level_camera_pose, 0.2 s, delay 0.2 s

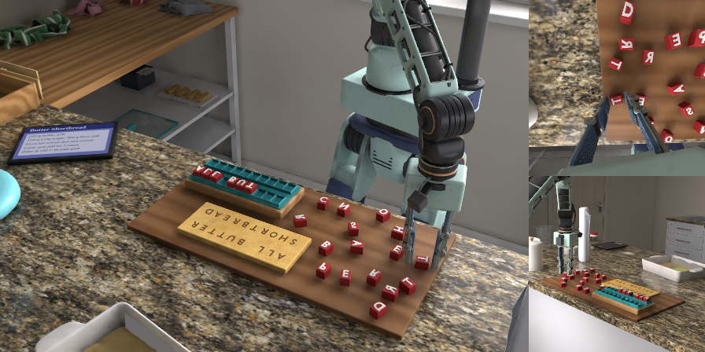R 275 743 862, 0 100 0, -95 0 31, 34. Base. Camera 785, -1 55 83, 100 2 0
R569686466500600500405500531034 B500500500

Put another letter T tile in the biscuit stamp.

R569686465500600500405500531017
